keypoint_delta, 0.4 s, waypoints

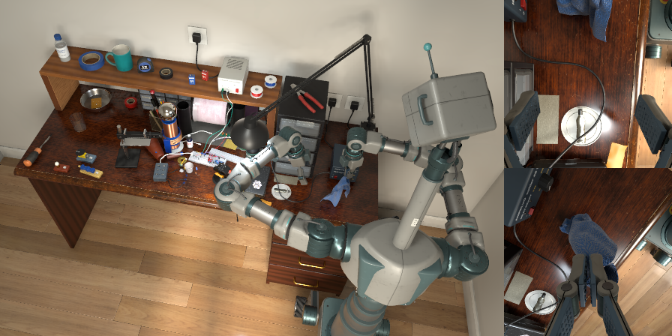R 426 1367 1064, 7 100 4, 40 1 -92, 2. L 261 1399 1086, 38 92 -7, -16 0 -99, 91. Base. Camera 1560, 2 78 62, 100 -3 0

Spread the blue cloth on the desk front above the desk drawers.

R529546461496500504506500500 L500500500500500500500500500 B500500500
